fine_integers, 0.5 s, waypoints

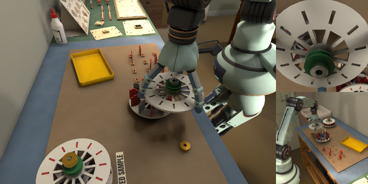R 364 427 165, -1 -1 -100, 33 95 -1, 142, tips 0 -88 143, 71 42 146, -75 44 143. Base. Camera 444 801 487, 3 -75 -66, -100 -4 0
36397,42661,16470,-5195,-30927,222,14210,0,-8771,14304,7148,4166,14551,-7545,4371,14334,0,0,0

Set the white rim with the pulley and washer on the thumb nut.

32400,49913,12018,-5185,-30920,96,14112,0,-7391,14779,5292,3106,15133,-5625,3254,15012,4,1,-1
